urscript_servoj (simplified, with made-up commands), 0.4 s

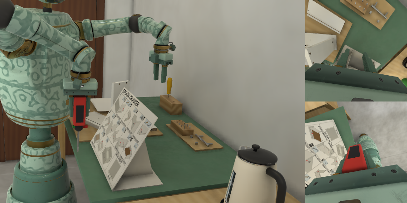R joints -39 123 32 133 122 -72 -42, 328 -272 250, -5 5 -100, -85 -53 2, 42. L joints 107 29 -100 87 133 -107 -36, 515 148 312, 2 3 -100, 79 -61 -1, 41. Torso joints 392. Base. Camera 838 -1315 644, -22 93 -28, 97 25 7
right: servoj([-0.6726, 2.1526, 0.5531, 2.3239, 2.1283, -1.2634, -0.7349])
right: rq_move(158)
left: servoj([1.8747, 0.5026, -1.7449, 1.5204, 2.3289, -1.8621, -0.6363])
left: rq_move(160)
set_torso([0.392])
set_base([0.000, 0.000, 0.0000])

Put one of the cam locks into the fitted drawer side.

right: servoj([-0.6700, 2.1534, 0.5537, 2.3245, 2.1318, -1.2651, -0.7342])
right: rq_move(181)
left: servoj([1.8746, 0.5039, -1.7447, 1.5218, 2.3283, -1.8615, -0.6364])
set_base([0.039, -0.008, -0.0453])
